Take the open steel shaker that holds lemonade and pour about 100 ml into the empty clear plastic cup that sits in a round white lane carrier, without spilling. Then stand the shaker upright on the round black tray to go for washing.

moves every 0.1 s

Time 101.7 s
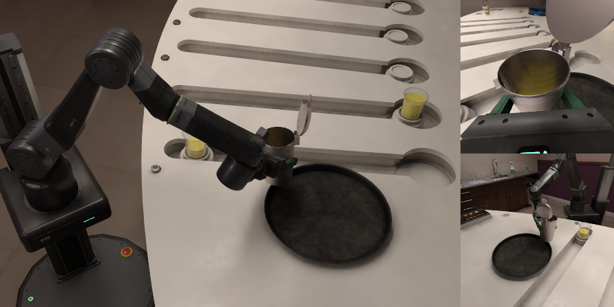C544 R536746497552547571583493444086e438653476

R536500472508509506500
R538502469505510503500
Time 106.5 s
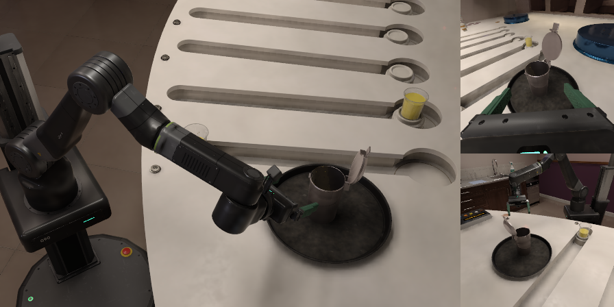C544 R540730450564546562570500428110e434655457

hold
hold
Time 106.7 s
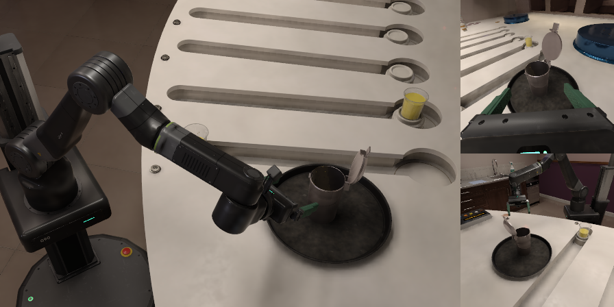C544 R540730450564546562570500428110e434655457

hold
hold
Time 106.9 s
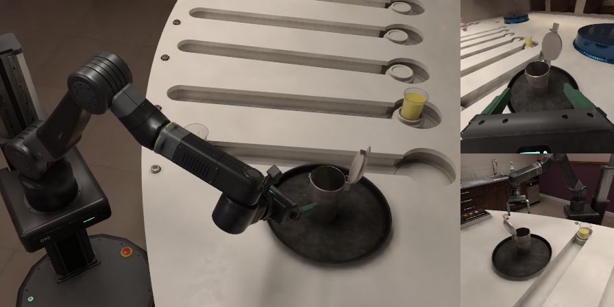C544 R540730450564546562570500428110e434655457

hold
hold
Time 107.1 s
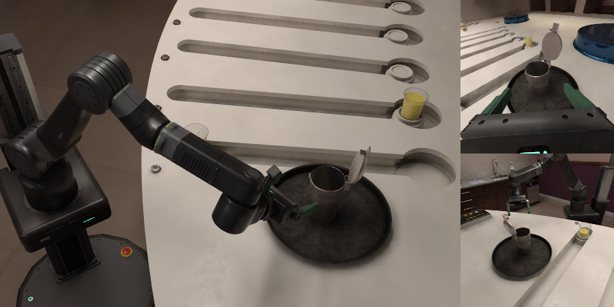C544 R540730450564546562570500428110e434655457

hold
